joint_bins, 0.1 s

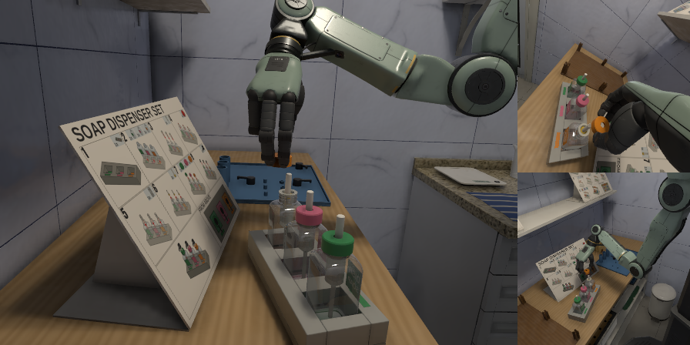R joints -10 12 103 41 -108 -72, 486 203 202, 0 3 -100, -13 99 3, 33, tips 19 30 148, 31 82 149, 8 82 150, -14 51 68. Torso joints 795. Base. Camera 295 766 341, 36 -89 -28, -92 -39 4

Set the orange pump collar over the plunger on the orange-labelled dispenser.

135 124 125 141 132 122 39 128 128 128 128 128 128 128 128 128 128 128 128 128 128 128 128
